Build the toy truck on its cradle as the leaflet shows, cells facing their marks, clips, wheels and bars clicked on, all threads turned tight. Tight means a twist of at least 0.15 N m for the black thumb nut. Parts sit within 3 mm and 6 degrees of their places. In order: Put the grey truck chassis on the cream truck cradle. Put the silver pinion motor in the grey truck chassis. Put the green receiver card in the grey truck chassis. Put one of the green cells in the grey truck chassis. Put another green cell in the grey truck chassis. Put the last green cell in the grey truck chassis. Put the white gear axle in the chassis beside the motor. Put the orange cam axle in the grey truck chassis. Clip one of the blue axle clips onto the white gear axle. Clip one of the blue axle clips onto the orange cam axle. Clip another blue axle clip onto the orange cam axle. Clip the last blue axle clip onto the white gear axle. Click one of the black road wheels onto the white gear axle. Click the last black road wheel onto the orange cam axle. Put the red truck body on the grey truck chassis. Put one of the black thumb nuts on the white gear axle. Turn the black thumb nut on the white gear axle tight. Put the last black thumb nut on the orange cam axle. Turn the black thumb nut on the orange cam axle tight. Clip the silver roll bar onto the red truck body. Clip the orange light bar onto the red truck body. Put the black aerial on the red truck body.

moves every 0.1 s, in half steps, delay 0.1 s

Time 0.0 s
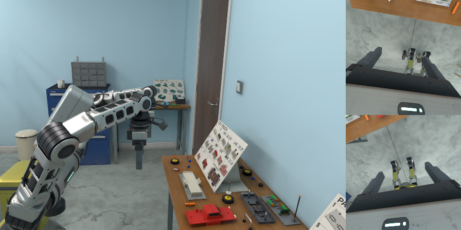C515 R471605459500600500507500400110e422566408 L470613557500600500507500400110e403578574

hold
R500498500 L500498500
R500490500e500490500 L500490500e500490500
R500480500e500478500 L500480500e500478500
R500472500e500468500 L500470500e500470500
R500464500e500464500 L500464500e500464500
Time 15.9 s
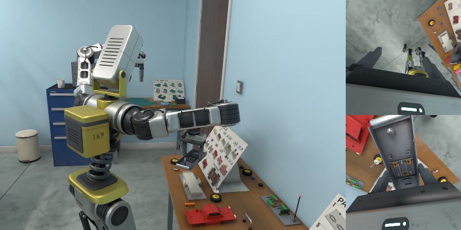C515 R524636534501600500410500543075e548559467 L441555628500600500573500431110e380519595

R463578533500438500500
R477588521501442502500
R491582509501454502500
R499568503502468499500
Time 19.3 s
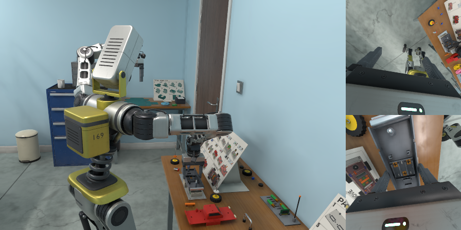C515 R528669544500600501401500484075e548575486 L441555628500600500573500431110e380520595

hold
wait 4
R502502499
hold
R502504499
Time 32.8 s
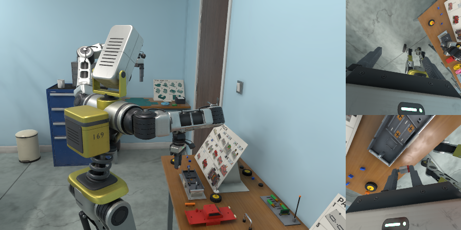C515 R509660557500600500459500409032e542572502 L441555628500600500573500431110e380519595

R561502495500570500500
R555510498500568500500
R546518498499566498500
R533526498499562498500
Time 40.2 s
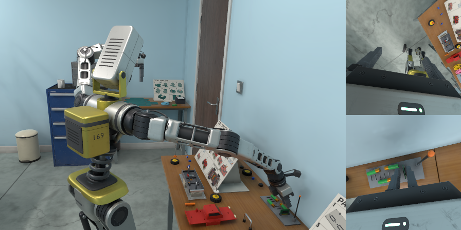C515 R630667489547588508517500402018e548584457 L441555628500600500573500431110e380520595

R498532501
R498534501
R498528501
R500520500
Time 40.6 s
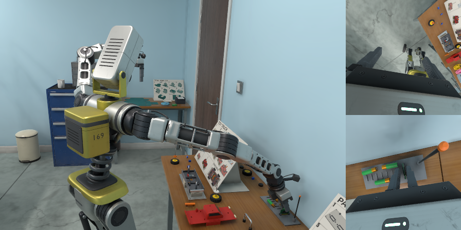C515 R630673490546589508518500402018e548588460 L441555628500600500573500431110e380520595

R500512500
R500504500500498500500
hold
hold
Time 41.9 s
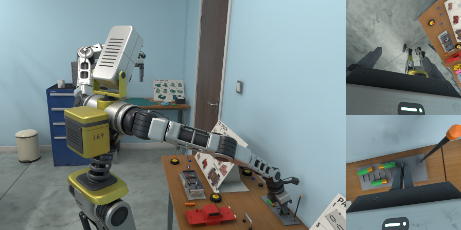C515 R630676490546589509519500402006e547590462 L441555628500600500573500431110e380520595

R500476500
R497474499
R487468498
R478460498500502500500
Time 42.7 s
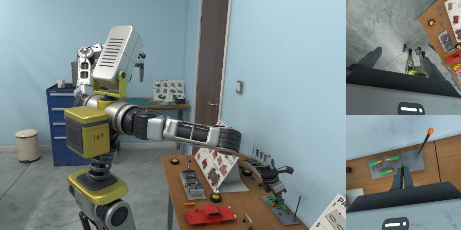C515 R620663491546588508518500402006e546578448 L441555628500600500573500431110e380520595

R399486531
R397488532
R395490533
R396492535
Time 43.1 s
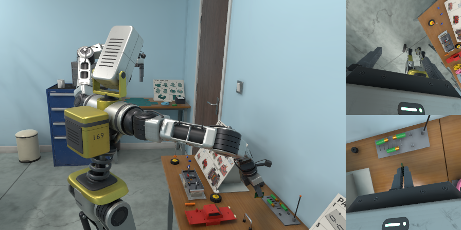C515 R598659497546588509518500402006e543575438 L441555628500600500573500431110e380520595

R397494537
R400494538
R401492539500502500500
R401490544
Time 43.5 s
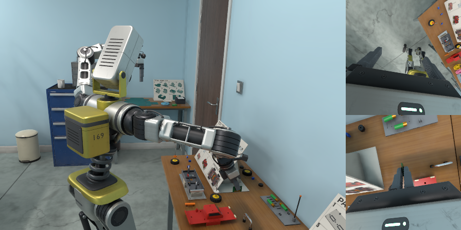C515 R575657505546588509518500402006e542575437 L441555628500600500573500431110e380520595

R404490549
R406490553e525498568
R411488559
R416488563
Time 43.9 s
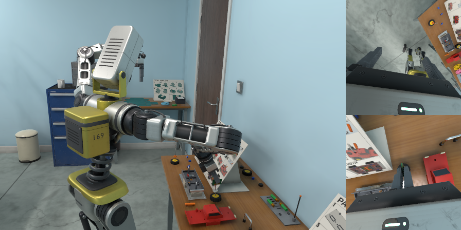C515 R553655516546588508517500401006e547576448 L441555628500600500573500431110e380520595

R419498566
R427510564
R449532548500502500500
R469548530
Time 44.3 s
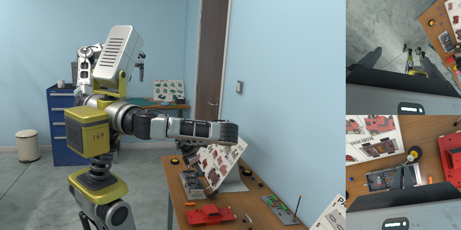C515 R536654530546588508517500401006e549579471 L441555628500600500573500431110e380520595

R485544515
R496532505
R497518499e500502504
R500504500
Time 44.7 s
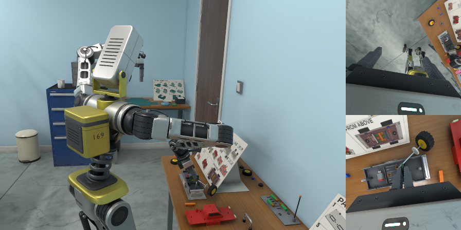C515 R531663534547588508516500401006e548585479 L441555628500600500573500431110e380520595

hold
hold
hold
hold
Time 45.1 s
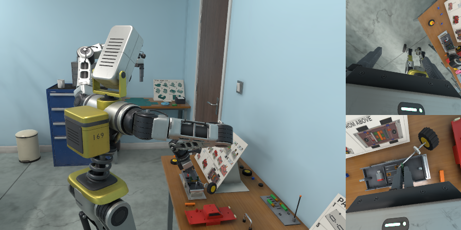C515 R531664534546588508516500401006e548585480 L441555628500600500573500431110e380520595

hold
hold
hold
hold
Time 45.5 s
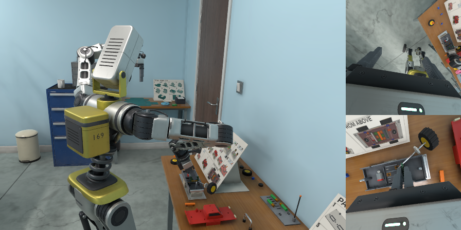C515 R531664534547588508516500401006e548585480 L441555628500600500573500431110e380520595

R500502500
R499504498
R498504496
R499506498
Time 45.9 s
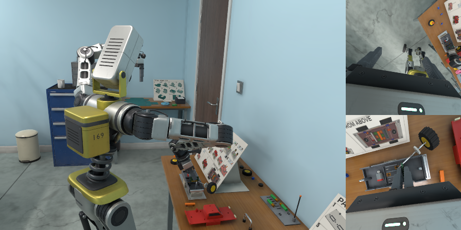C515 R531664534547588508516500401006e548585480 L441555628500600500573500431110e380520595

R500508500
R500506500
R500506500
R499506498
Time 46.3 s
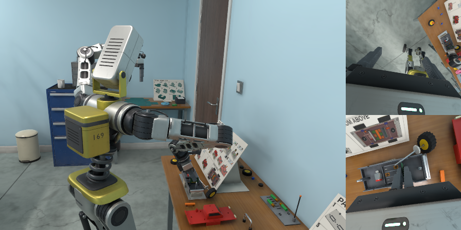C515 R531666534547588508516500401006e548586480 L441555628500600500573500431110e380520595

R499506498
R500506500
R501506502
R500508504
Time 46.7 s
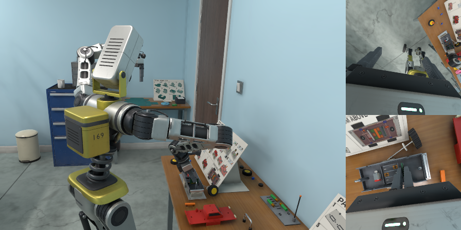C515 R531667533546588508516500401006e548586480 L441555628500600500573500431110e380520595

hold
R501502497
R503498496
hold
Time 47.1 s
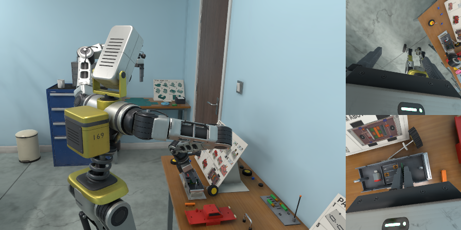C515 R531667534546588508516500401006e548587480 L441555628500600500573500431110e380520595

hold
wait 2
R501502497
R500504496
hold
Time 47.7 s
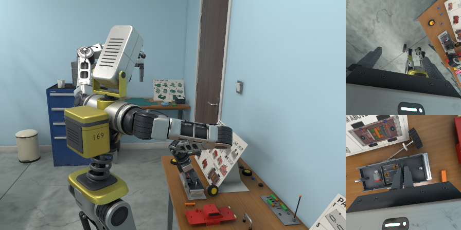C515 R531667534546588508517501401006e548586480 L441555628500600500573500431110e380520595

R502504495
hold
R500502496
hold
R499502498
hold
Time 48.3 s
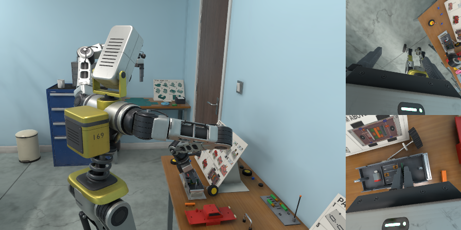C515 R531668533547588509517501401006e548587480 L441555628500600500573500431110e380520595

R500502500
hold
R499500503
hold
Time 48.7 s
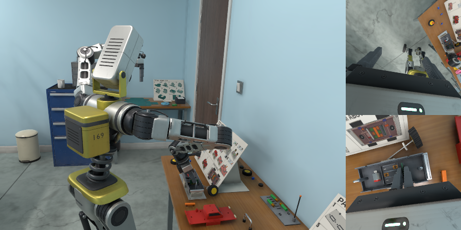C515 R531668534546588508516500401006e547587480 L441555628500600500573500431110e380520595

R500500504
hold
R500500500
R501500497
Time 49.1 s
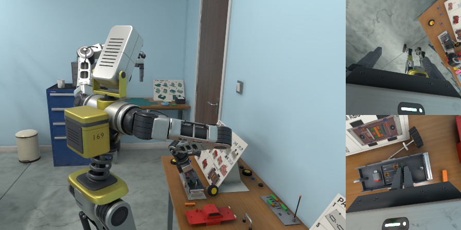C515 R531668534546588508516500401006e547587481 L441555628500600500573500431110e380520595

hold
R501500497
R500500496
hold
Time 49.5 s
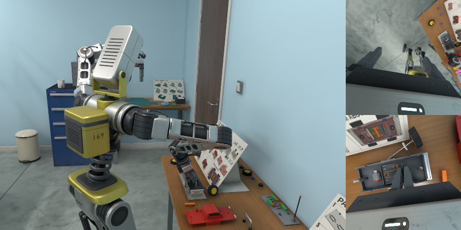C515 R531668534546588508516500401006e547587480 L441555628500600500573500431110e380520595

R501504497
R502506499
R501508497
R499508498
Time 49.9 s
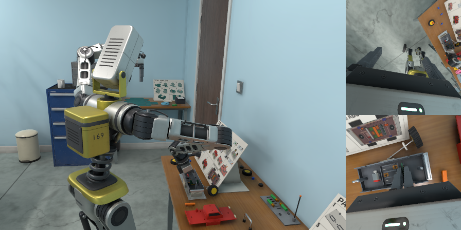C515 R531669534546588508517500401006e547587480 L441555628500600500573500431110e380520595

R499508498
R501508497
hold
hold
R500500500500500500500
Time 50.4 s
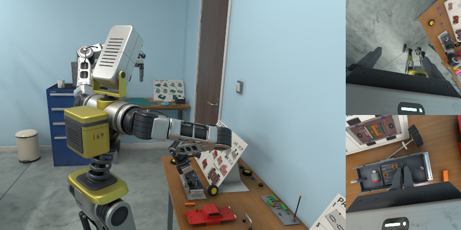C515 R531670534546588508517500401006e547588480 L441555628500600500573500431110e380520595

hold
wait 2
R500500500500500500510
R500500500500500500505
hold
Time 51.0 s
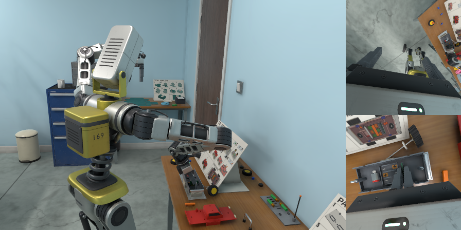C515 R531670534546588508517501401006e547588480 L441555628500600500573500431110e380520595

hold
hold
R500498500
R502494499
R502488499
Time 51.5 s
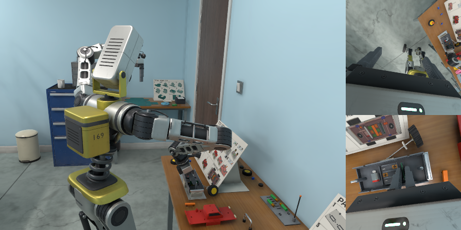C515 R531670533546588508517500401011e547588480 L441555628500600500573500431110e380520595

R500482500500500500503
R500472500
R500462500498500501500
R500450500
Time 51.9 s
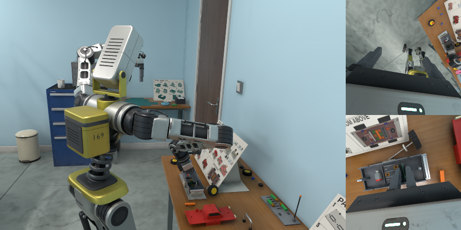C515 R531664533546588508517500401014e548586479 L441555628500600500573500431110e380520595

R504440498499500503508
R523440492
R549450481499498503506
R571464471498498505500
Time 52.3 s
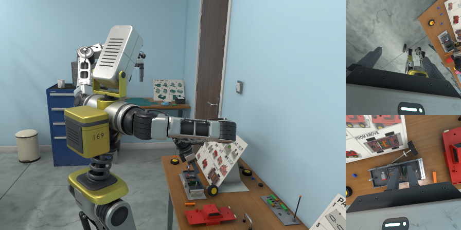C515 R533653532545589508517500401022e549579474 L441555628500600500573500431110e380520595

R588476465498498505505
R596484462500498504500
R597490462500498504506
R599496461497498504500
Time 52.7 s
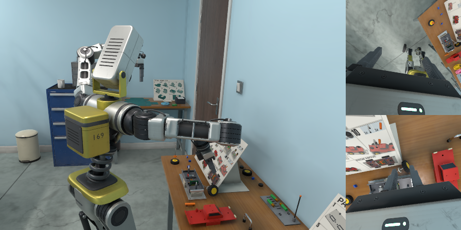C515 R554647524541591508519500402039e548574455 L441555628500600500573500431110e380520595

R599496461497498504505
R597496462500498504500e486494465
R597498462500498504506e490494476
R597502462499498503500e494498485
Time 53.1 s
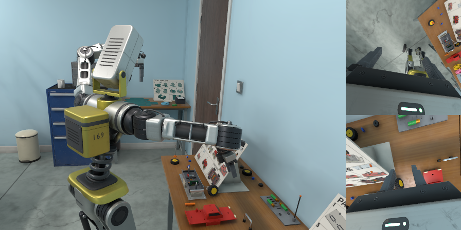C515 R576646516537592508520500402050e545573444 L441555628500600500573500431110e380519595

R597506462499498503507e498500496
R593518462497498504500
R588534465497496504504
R569550472499496503500
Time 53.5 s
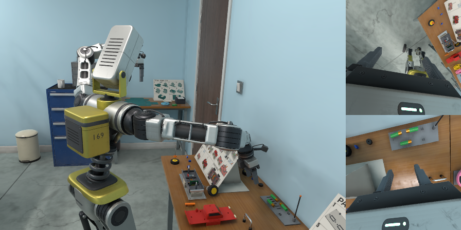C515 R598649507534594507522500402061e545573444 L441555628500600500573500431110e380519595

R545560483499498503500
R522556490
R507540496
R500522500500500500500
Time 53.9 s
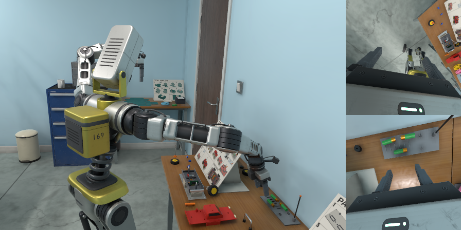C515 R606660504532594507523500403061e547577450 L441555628500600500573500431110e380520595

R498510501
hold
hold
hold
B505500497
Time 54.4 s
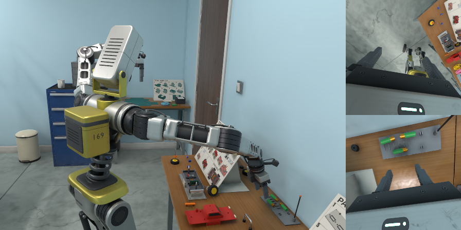C515 R606663504532594507523500403061e547578451 L441555628500600500573500431110e380520595

B517500489
B532499480
R505504502 B545499472
R504504500 L506502503 B552499468
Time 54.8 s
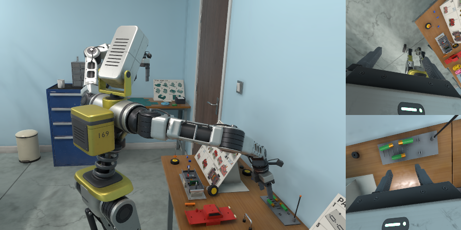C515 R613662503533594506519500402061e550578452 L453555634500600500570500428110e388519602

B553499468
B547499472
B535499478
R497498500 B519499487
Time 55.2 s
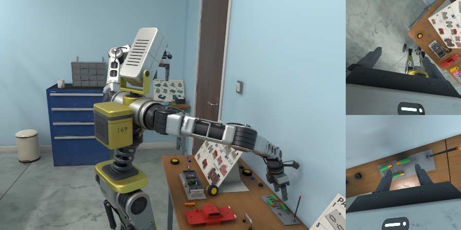C515 R629663501533594503510500400061e562578456 L483555647500600500563500422110e415519621

hold
hold
hold
R501500502
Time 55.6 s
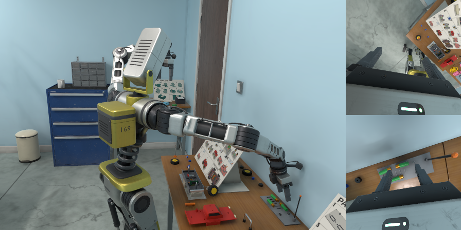C515 R631662500533594502508500400061e564578456 L486554648500600500562500421110e421519624

L501502502
hold
hold
hold
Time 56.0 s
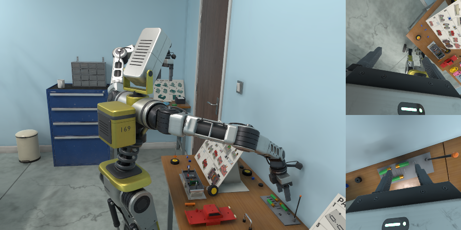C515 R631663500533594502508500400061e564578456 L486555648500600500562500421110e420520624

R497508500499498506500
R496516501500494510500
R494526502499492516500
R496534501497490520500
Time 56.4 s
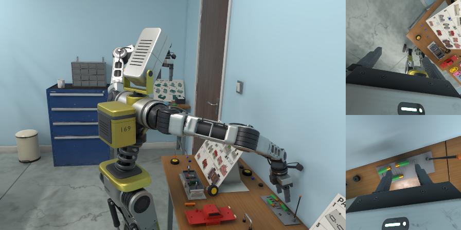C515 R630664500529596503511500401061e565579458 L486555648500600500562500421110e421520624

R497528502499492516500
R498518501500496510500
R500508500
hold
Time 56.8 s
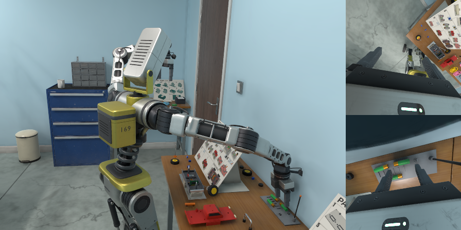C515 R630670500517598503516500401061e566583464 L486555648500600500562500421110e421520624

hold
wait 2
R508506504
R516514508
R516524511
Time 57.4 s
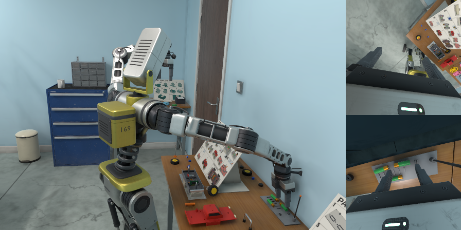C515 R631671501517598503516500401061e567583465 L486555648500600500562500421110e421520624

R512528506
R507526502
R501520502
R501512502
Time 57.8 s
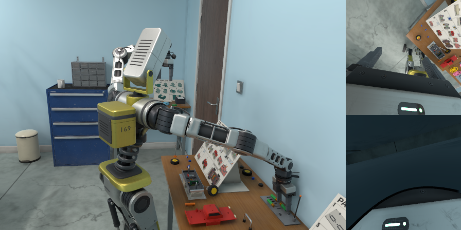C515 R633677502517598503516500401061e567588471 L486555648500600500562500421110e421520624

R500504500
hold
hold
hold
R500500500500498500460
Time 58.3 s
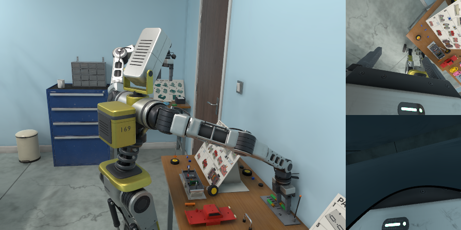C515 R633678502517598503516500401061e567589472 L486555648500600500562500421110e421520624

R500500500500498500460
R500500500500500500460
R500500500500502500490
R500500500500500500490
